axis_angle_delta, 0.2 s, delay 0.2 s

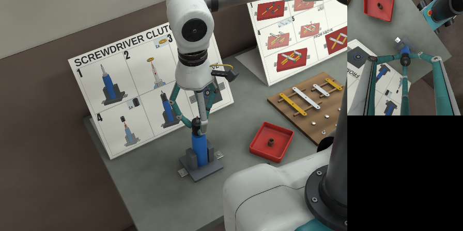R 433 10 159, 0 0 -100, -40 92 0, 24, tips 0 -17 199, 16 9 199, -17 9 200. Camera -134 211 816, 68 -17 -71, -34 -93 -10

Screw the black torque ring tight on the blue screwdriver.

position: 0.0 0.0 0.0; rotation: 0.00 0.01 -1.00 15.8; gripper: 2.9; thumb: 0.0 -0.3 0.0; index: 0.2 0.1 0.0; middle: -0.2 0.1 0.0
